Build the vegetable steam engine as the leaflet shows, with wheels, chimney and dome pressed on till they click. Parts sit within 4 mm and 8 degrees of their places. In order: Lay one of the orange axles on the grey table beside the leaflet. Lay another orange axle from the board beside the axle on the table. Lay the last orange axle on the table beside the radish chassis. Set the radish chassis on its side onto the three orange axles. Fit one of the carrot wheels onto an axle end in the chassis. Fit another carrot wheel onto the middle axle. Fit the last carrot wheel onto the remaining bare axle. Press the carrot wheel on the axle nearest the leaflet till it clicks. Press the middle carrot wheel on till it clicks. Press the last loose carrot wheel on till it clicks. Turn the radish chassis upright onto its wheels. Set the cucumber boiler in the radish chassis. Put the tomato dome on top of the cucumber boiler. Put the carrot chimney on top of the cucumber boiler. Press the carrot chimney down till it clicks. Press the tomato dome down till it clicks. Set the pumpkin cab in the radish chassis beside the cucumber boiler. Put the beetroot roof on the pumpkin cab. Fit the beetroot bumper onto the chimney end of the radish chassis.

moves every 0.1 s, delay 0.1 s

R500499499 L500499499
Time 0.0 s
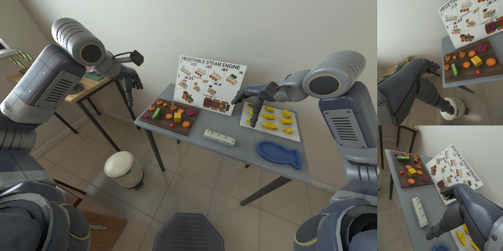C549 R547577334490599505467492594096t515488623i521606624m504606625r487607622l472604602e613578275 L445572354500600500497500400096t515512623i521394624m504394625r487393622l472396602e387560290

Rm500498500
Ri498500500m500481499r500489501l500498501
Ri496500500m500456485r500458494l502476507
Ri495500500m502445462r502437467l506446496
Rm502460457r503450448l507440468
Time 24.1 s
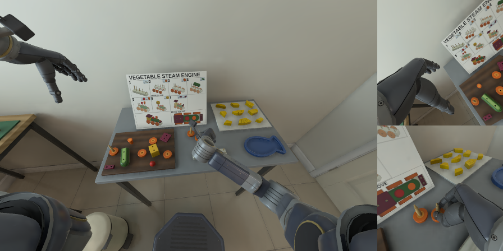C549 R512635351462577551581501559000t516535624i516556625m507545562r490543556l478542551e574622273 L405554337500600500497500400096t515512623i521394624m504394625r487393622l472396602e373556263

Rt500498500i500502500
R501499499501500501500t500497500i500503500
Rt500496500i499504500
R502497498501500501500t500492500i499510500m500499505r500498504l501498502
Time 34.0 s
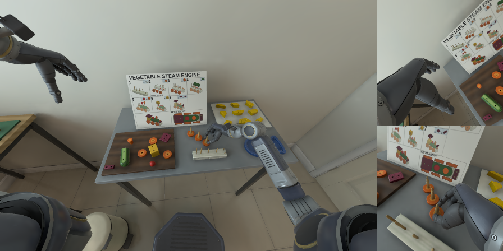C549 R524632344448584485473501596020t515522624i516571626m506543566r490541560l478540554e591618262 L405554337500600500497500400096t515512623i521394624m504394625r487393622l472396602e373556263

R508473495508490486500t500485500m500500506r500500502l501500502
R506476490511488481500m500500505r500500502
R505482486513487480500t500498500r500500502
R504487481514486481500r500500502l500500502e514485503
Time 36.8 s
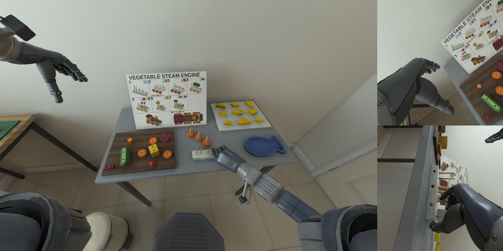C549 R537636326505557582406475523038t515511624i515584626m506543574r490541566l479539559e611600222 L405554337500600500497500400096t515512623i521394624m504394625r487393622l472396602e373556263

Ri500496500
Rt500498500i500496500
Ri500496500
Ri500495500
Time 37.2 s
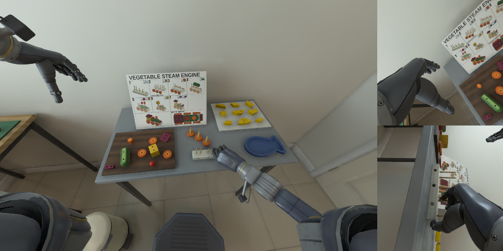C549 R538637326505557582406475523035t515511624i515580626m506543574r490541566l479539559e611600222 L405554337500600500497500400096t515512623i521394624m504394625r487393622l472396602e373556264

Ri500495500
Ri500494500
Rt500503500i500497499
Rt501511499i501491498m500500498r500500498l500500499
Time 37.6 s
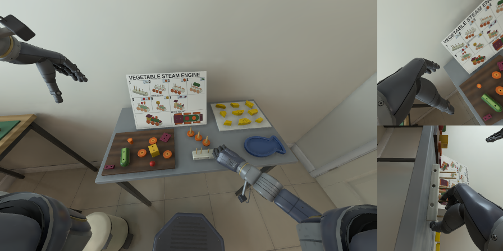C549 R537636326505557582406475523034t515510624i515575626m506543574r490541566l479539559e611600222 L405554337500600500497500400096t515512623i521394624m504394625r487393622l472396602e373556264

Rt501520498i502483496m500500497r500500497l500500497
Rt502524497i503479495m500500497
Rm500500497r500500497l501500497
Rt503526495i502480495m500500497r500500497
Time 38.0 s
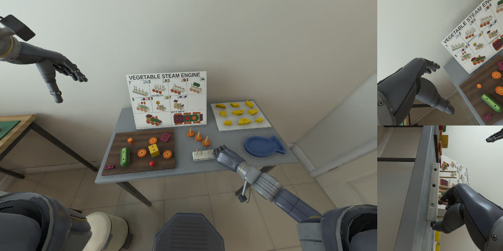C549 R538636326505557582406475523030t514512624i516571624m506544571r490540563l479540556e611600222 L405554337500600500497500400096t515512623i521394624m504394625r487393622l472396602e373556264

R500498499499500500500m500500497l501501498
R500489500496502500500t504526495m500500497r500500497l500500498
R499478502491504500500m500500497l500500498
R497472506484508500500e516485545
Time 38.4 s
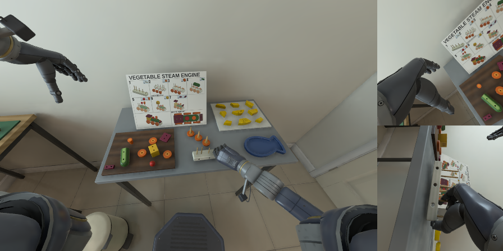C549 R538632327508563578407477527028t515514624i515570624m506544567r490540559l479540554e613598227 L405554337500600500497500400096t515512623i521394624m504394625r487393622l472396602e373556264

R495471509478511500500m500500497r500501498l500501498e513485565
R494474511475513501500e506484574
R492477513474513501500m500500497r500501498
R491480515474513502500
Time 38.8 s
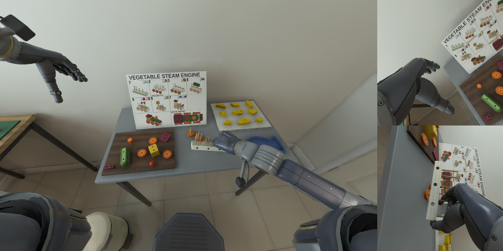C549 R535622331518586547414491550028t516514624i515570624m506544564r490541557l478541552e616590257 L405554337500600500497500400096t515512623i521394624m504394625r487393622l472396602e373556263

R491482516475513504500t501524496m500501498r499501499l500501499
R491485517475513505500
R491488518475512506500
R491492518476512508500r500501499e481486534
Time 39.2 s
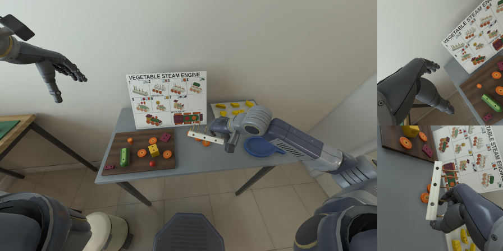C549 R531616337517598507425509565028t516514624i515570624m506545562r490542556l478542551e609581281 L405554337500600500497500400096t515512623i521394624m504394625r487393622l472396602e373556263

R492495517476513509500e482490527
R494497516477513510500
R495500515477512511500
R497503512477512511500
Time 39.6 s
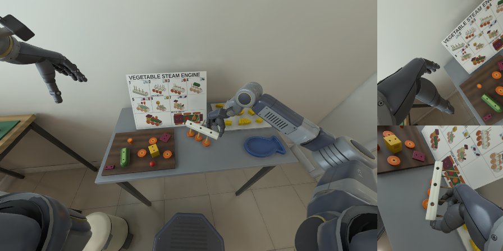C549 R527615343501595469436524573028t516514624i515570624m506545562r490543556l478542551e601579291 L405554337500600500497500400096t515512623i521394624m504394625r487393622l472396602e373556263

R499505510479512512500
R500509507484510510500
R500510503488507507500
R501506500494504504500
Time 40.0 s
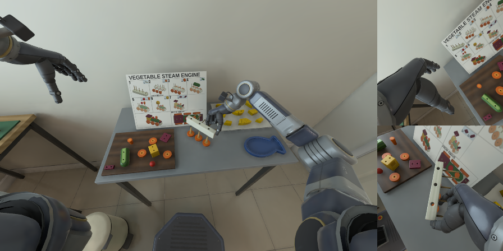C549 R526618345482582446442535574028t516514624i515570624m506545562r490543556l478542551e596584293 L405554337500600500497500400096t515512623i521394624m504394625r487393622l472396602e373556263

hold
Rt499524496
hold
R501500499
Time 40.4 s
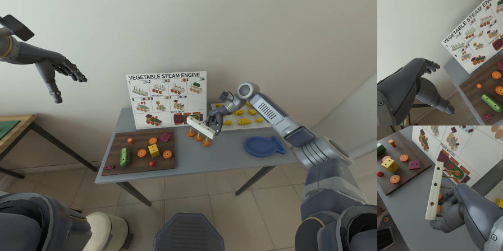C549 R526619346480581445443535574028t515515625i515570624m506545562r490543556l478542551e596584293 L405554337500600500497500400096t515512623i521394624m504394625r487393622l472396602e373556263

R501502499500498500500
R501504499500496499500
R500504499501495499500
R501504499501495499500
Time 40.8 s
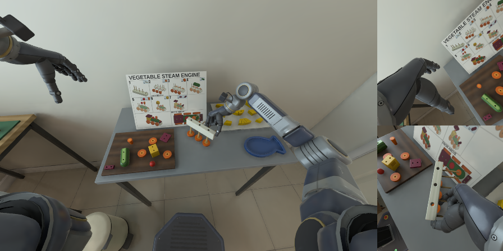C549 R526621346484582445440536571028t514515625i515570624m506545562r490543556l478542551e595584293 L405554337500600500497500400096t515512623i521394624m504394625r487393622l472396602e373556263

R501505499501495499500e498497503
R501505499
R501504499
R501505499
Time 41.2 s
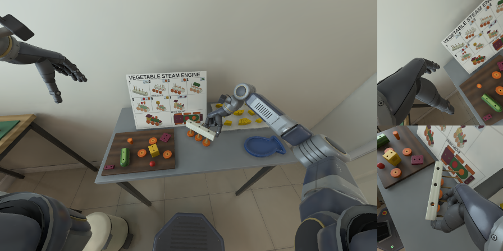C549 R526623346487582445437536569027t514515625i515570624m506545562r490543556l478542551e595584294 L405554337500600500497500400096t515512623i521394624m504394625r487393622l472396602e373556263

R501505499
R500505499
R500504499
R501504499
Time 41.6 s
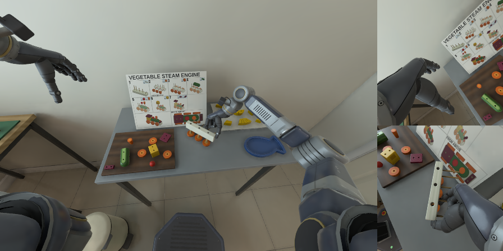C549 R526626346487582445437536569027t514515625i515570624m506545562r490543556l478542551e595585294 L405554337500600500497500400096t515512623i521394624m504394625r487393622l472396602e373556263

R501505499
R501505498
R500505498
R500505499
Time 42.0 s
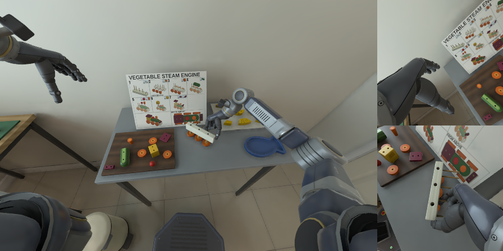C549 R526628345487582445437536569027t514515625i515570624m506545562r490543556l478542551e594587293 L405554337500600500497500400096t515512623i521394624m504394625r487393622l472396602e373556263

R501505499
R501504499
R501504499
R500505499
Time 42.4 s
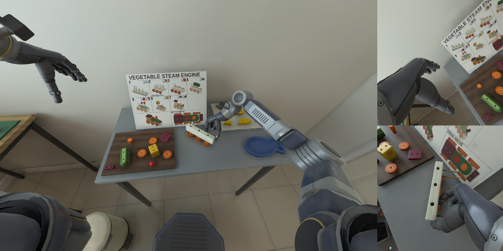C549 R526630346487582445437536569027t514515625i515570624m506545562r490543556l478542551e594588293 L405554337500600500497500400096t515512623i521394624m504394625r487393622l472396602e373556263

R500505499
R500504499
R501504499
R501505499
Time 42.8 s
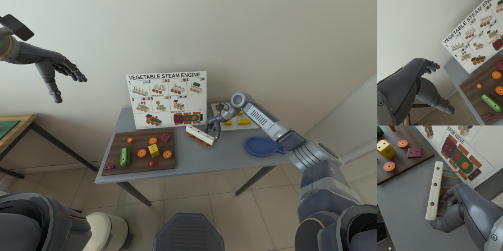C549 R526633346487582445437536569027t514515625i515570624m506545562r490543556l478542551e594589292 L405554337500600500497500400096t515512623i521394624m504394625r487393622l472396602e373556263

R501505499
R501505499
R500503499
R500501499
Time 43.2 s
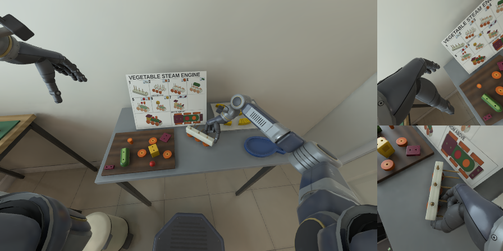C549 R526635346487582445437536569027t514515625i515570624m506545562r490543556l478542551e593590292 L405554337500600500497500400096t515512623i521394624m504394625r487393622l472396602e373556263

Rt501523495i503482496
hold
Rt501522495i503483496
Rt500511499i501492499
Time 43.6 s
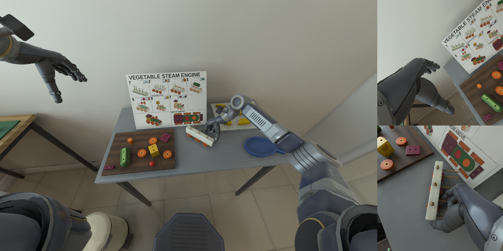C549 R526635346487582445437536569027t514515624i515570624m506545562r490543556l478542551e593590292 L405554337500600500497500400096t515512623i521394624m504394625r487393622l472396602e373556263

Rt500499500i499500500
Rt500498500i499501500
Rt500498500i500502500
Rt500497500i500503500
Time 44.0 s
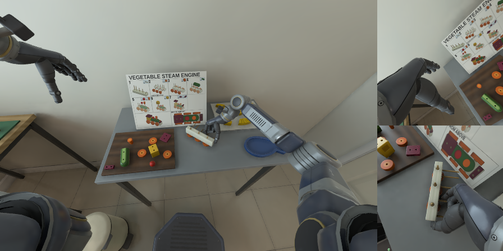C549 R526635346487582445437536569032t513512624i514572624m506545562r490543556l478542551e593590292 L405554337500600500497500400096t515512623i521394624m504394625r487393622l472396602e373556263

Rt501493500i500511501m500499503r500499502l500499502
Rt501492500i500516501m500498507r500499504l500499503
Rt501496500i500512500m500499509r500497505l501498506
Rt501500500i501505500m500500508r500499506l500499504
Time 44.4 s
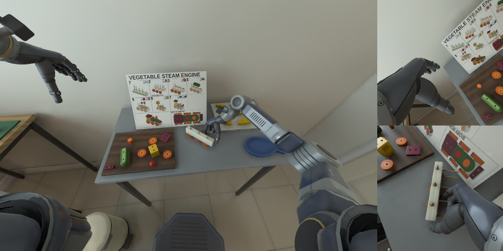C549 R526635346487582445437536569045t514504624i514587625m506543569r490541560l478540554e593590292 L405554337500600500497500400096t515512623i521394624m504394625r487393622l472396602e373556263

Rm500501506r500500504l500500503
R502494502i500499500m500501504r500501503l500500502
R504485508m500500503r500500502e498487509
R502475509500505502500m500500501r500500502l501500501
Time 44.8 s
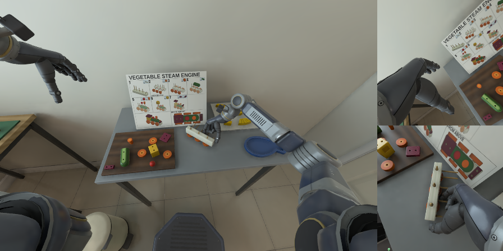C549 R527632347487582445437536569045t515506624i515587625m506544575r490541564l478540558e593588294 L405554337500600500497500400096t515512623i521394624m504394625r487393622l472396602e373556263

R498468504501514504500m500500499l501500501
R492469495503521506500r500500501
R484474486505525507500
R475480479505527506500l500499501e516509479
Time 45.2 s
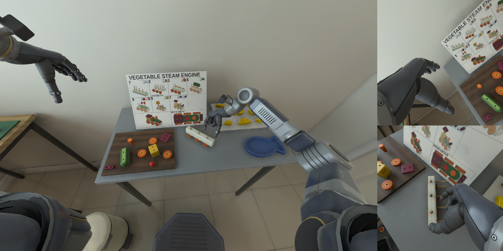C549 R522620347466583455457528585044t515506624i515587625m506544575r490541566l479540559e599589288 L405554337500600500497500400096t515512623i521394624m504394625r487393622l472396602e373556263

R468486473505527506500e511509482
R462492469505526506500
R459496467506526505500
R458500466506526504500
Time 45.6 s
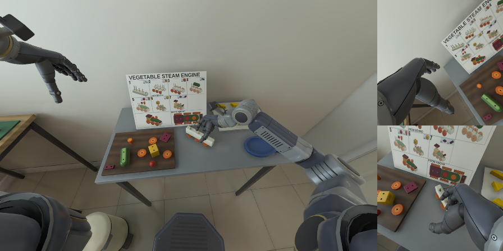C549 R505616335446582480492518598044t515506624i515587625m506544574r490540566l479539560e601594282 L405554337500600500497500400096t515512623i521394624m504394625r487393622l472396602e373556263

R458504467507526504500
R459509470508526504500
R461514474508527503500
R466518479508527502500
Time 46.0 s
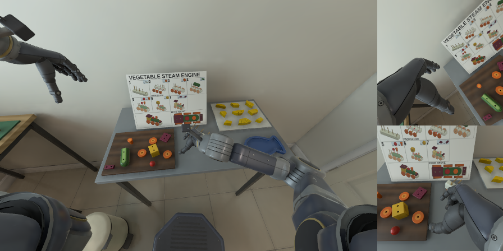C549 R487620323441580511530509595044t515506624i515587625m506544574r490540566l479539560e582606288 L405554337500600500497500400096t515512623i521394624m504394625r487393622l472396602e373556263

R472521485508525501500e441520508
R480521491507519501500e456513503
R488517497505511501500e475508500
R495511500502505500500
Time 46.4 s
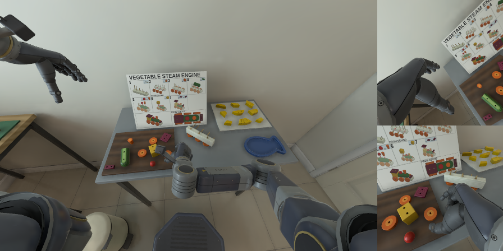C549 R478629320446577535555500583044t515506624i515587625m506544574r490540566l479539560e564613290 L405554337500600500497500400096t515512623i521394624m504394625r487393622l472396602e374556263

hold
hold
hold
R500501500i500499500
R495507502t500504500i500494500
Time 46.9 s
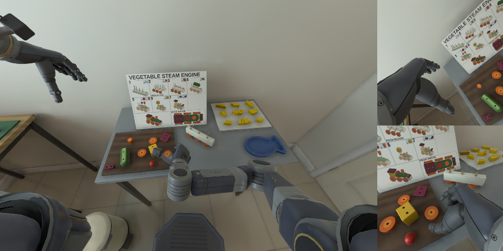C549 R477630320447577536556500583044t515506624i515587625m506544574r490540566l479539560e562613290 L405554337500600500497500400096t515512623i521394624m504394625r487393622l472396602e373556263

R491514505
R490515506t500504500i500494500
R492512505t500504500i500495500
R496507502t500504500i500495500
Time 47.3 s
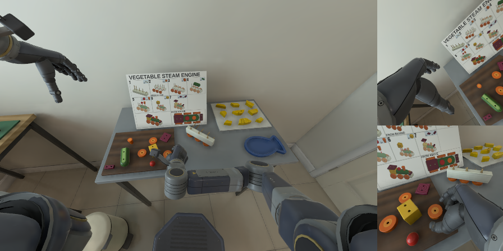C549 R473636323447577536556500583037t515510624i515580625m506544574r490540566l479539560e560614289 L405554337500600500497500400096t515512623i521394624m504394625r487393622l472396602e373556263

Rt500504500i500495500
Rt500504500i500495500
Rt500504500i500495500
Rt500504500i500495500
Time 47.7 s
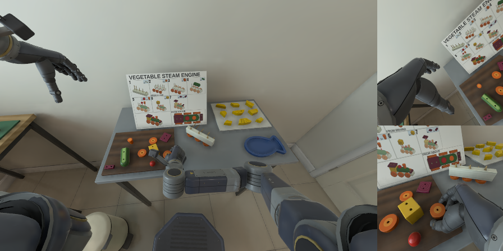C549 R473637323447577536556500583029t515515624i515574625m506544574r490540566l479539560e560615289 L405554337500600500497500400096t515512623i521394624m504394625r487393622l472396602e373556263

Rt500504500i500495500
Rt500505500i500495500
Rt500506499i501494499
Rt501520496i503481495m500500497r500500498l500501498
Rt503532490i505469488r500500497l501500497
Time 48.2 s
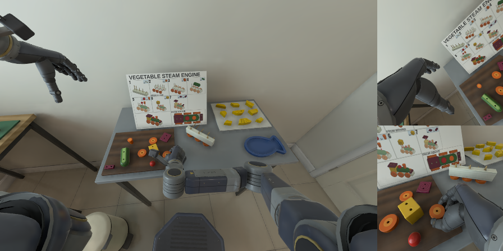C549 R473637323447577536556500583024t515518624i515570626m506544574r490540566l479539560e560615289 L405554337500600500497500400096t515512623i521394624m504394625r487393622l472396602e373556263

R501497499t503536488i505466485m500500497l501501497
R504489500500501501500t503537488i504464485m500500497r500500497l501501497e500495504
R509480502500503501500t505536488m500500497r500500497e500493506
R522474507500506500500m500500497l500500498e507494505
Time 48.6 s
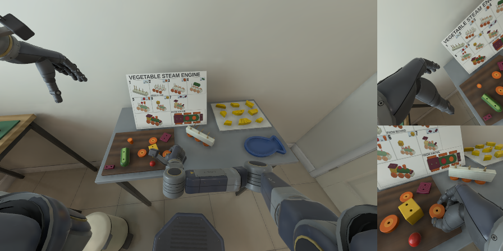C549 R474634324447576537557500582022t513520624i517569625m506544570r490540562l479540556e560613290 L405554337500600500497500400096t515512623i521394624m504394625r487393622l472396602e373556263

R535472512500508500500t506537487i504465485m500500497r500500497l500500498e516495502
R543475516500508500500e524495499
R546479516500507500500m500500497r500501497l500501498e529495495
R547482517500507500500e531496492
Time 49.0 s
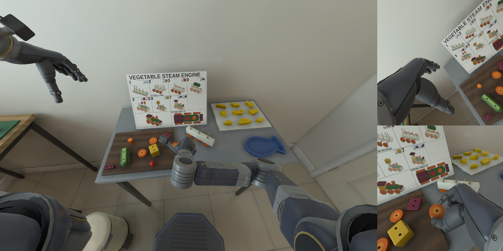C549 R489623330451577542566501575022t515520624i516569625m506544566r490540559l479540553e570611290 L405554337500600500497500400096t515512623i521394624m504394625r487393622l472396602e373556263

R547485517500507500500m500500497l500501498e532496489
R548489517500507499500m500501498r500501499e532496486
R548493517500508499500e530497484
R543500515500508500500e525499483
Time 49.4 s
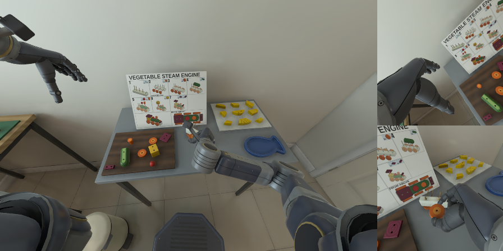C549 R510617338456577547574500568022t515520624i516569625m506545563r490542557l478542551e584610284 L405554337500600500497500400096t515512623i521394624m504394625r487393622l472396602e373556263

R535505513500508500500t505537487r499501499e518501484
R522510507500506500500e509503487
R510513502500504500500
R503509500
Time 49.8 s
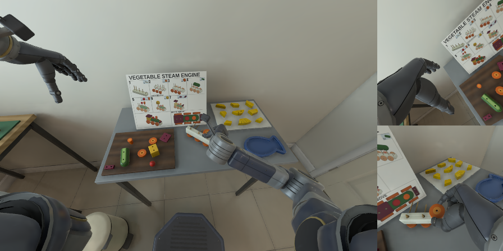C549 R523620343461577551580501560022t516520624i516569625m506545563r490543556l478542551e589611277 L405554337500600500497500400096t515512623i521394624m504394625r487393622l472396602e373556263

hold
hold
hold
R501503498
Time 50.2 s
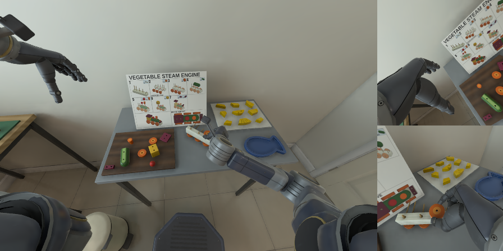C549 R523622343462577551581501559022t516520624i516569625m506545563r490543556l478542551e589611277 L405554337500600500497500400096t515512623i521394624m504394625r487393622l472396602e373556263

R502506498500500499500
R502509498
R501511499
R500507499
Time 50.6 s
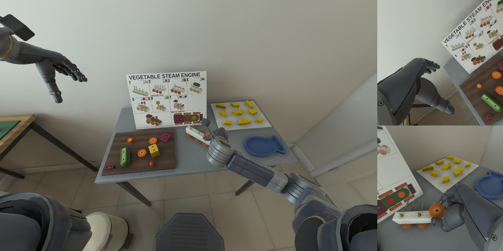C549 R523626343462577551580500559022t516520624i516569625m506545563r490543556l478542551e589612275 L405554337500600500497500400096t515512623i521394624m504394625r487393622l472396602e373556263

hold
hold
R501504499
R501508499
R500510500e501500499
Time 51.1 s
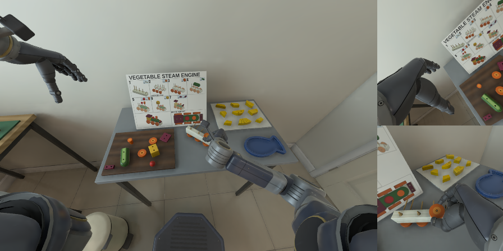C549 R523627343462577551581500559022t518520624i516569625m506545563r490543556l478542551e589613274 L405554337500600500497500400096t515512623i521394624m504394625r487393622l472396602e373556263

R500513500
R500512500
R500508500
R500502500
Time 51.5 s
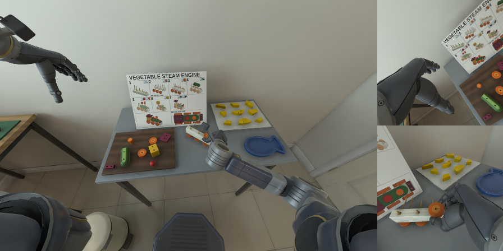C549 R523629343462577552581500559022t521520624i517569625m506545563r490543556l478542551e590613274 L405554337500600500497500400096t515512623i521394624m504394625r487393622l472396602e373556264

R500498499
Rt498537487
R501500499
hold
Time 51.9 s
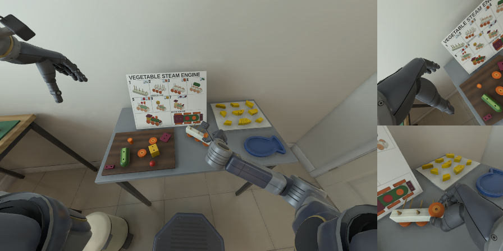C549 R523628343462577551580500559022t518520624i516569625m506545563r490543556l478542551e589613274 L405554337500600500497500400096t515512623i521394624m504394625r487393622l472396602e373556263

hold
R501500499t500528492i503473490
Rt500510499i501490498
R501500499501500501500t500499500i500501500
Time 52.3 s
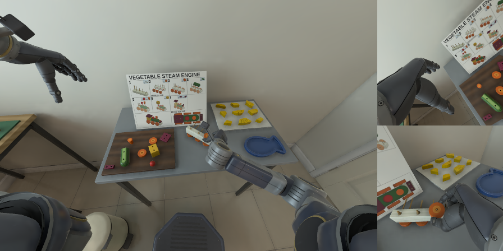C549 R523628343462577551580500559022t518520624i515569625m506545563r490543556l478542551e590613274 L405554337500600500497500400096t515512623i521394624m504394625r487393622l472396602e373556263

Rt500498500i501502500
Rt500498500i500503500
R501500499501500501500t500497500i500504500
R501499499t499490499i500511500m500499505r500500503l500499504
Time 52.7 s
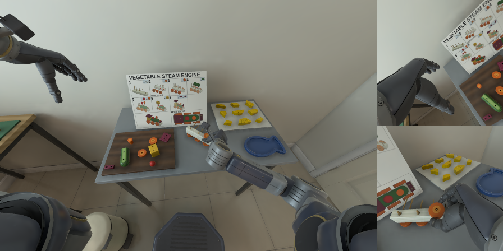C549 R523628343462577552580500559027t518516625i516572625m506545563r490543556l478542551e590613273 L405554337500600500497500400096t515512623i521394624m504394625r487393622l472396602e373556263

R500497499t498493500i499510500m500498507r500499504l500499503
R498488499500499500500t498496500m500498508r500498507l501498506
R493479499498498498500m500500506l500499503e493491520
R476478499495495496500t499501500m500501504r500501503l500500503e480487536
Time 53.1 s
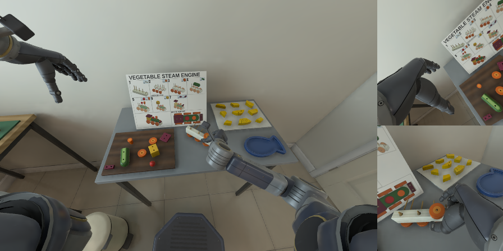C549 R522623343461577551580500560038t516509624i515583625m506543572r490541563l478539557e588612277 L405554337500600500497500400096t515512623i521394624m504394625r487393622l472396602e373556263

R458482499493492494500r500500502l500500502e466485545
R449488498494492494500r500500502l501499502e456484543
R446492498495493495500m500500501l501500501e453485536
R446496497495494495500r500499501l501500501e451485530
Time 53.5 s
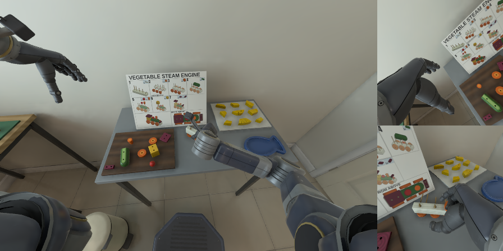C549 R504618342463584540573500568038t515510624i515583625m506544574r490541565l478539559e571605295 L405554337500600500497500400096t515512623i521394624m504394625r487393622l472396602e373556263

R446499497495494495500e451485524
R447502497496494496500e452486517
R447504498496494496500e452486512
R447506499496494495500e452485508
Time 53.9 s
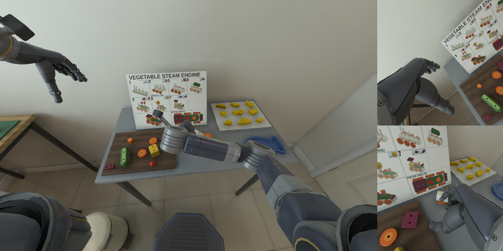C549 R480619341466589530567500574038t515510624i515583625m506544574r490540566l479539559e549598303 L405554337500600500497500400096t515512623i521394624m504394625r487393622l472396602e373556263

R448509499496494495500e453485503
R455511499496493495500e459487499
R463513500496493495500e467489497
R476514502497495496500
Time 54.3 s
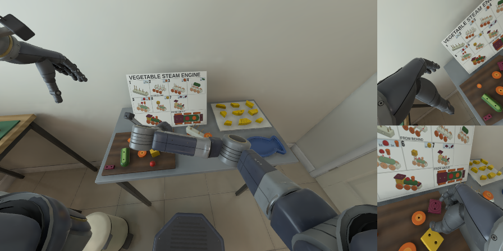C549 R459624341472594521560500580038t515510624i515583625m506544574r490540566l479539559e531593303 L405554337500600500497500400096t515512623i521394624m504394625r487393622l472396602e374556263

R488513502498497497500
R496508501
hold
hold
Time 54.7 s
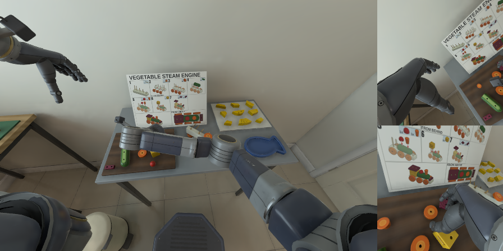C549 R453628342475595517557500582038t515510624i515583625m506544574r490540566l479539559e527592302 L405555337500600500497500400096t515512623i521394624m504394625r487393622l472396602e374556263

hold
R498509501t500505500i500495500
R495518504501499501500
R495519503i500495500
